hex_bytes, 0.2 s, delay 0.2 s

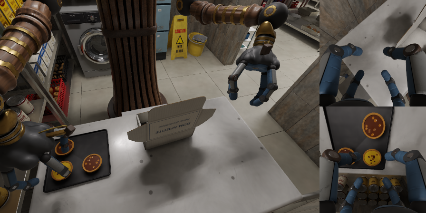R -321 499 178, 0 100 0, -43 0 -90, 90, tips 0 -54 179, 55 0 179, 0 55 179, -55 0 179. L 323 391 385, -22 74 -63, -91 -38 -13, 79, tips 0 50 179, 49 0 178, 0 -49 178, -49 0 178. Base. Camera 595, 3 76 65, 100 -4 0

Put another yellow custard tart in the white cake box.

8237C68ED8008008009718008497FF7C58008018007C57F783D7FE7FF800800800800800800977800800800800800800800800800800800800800800800
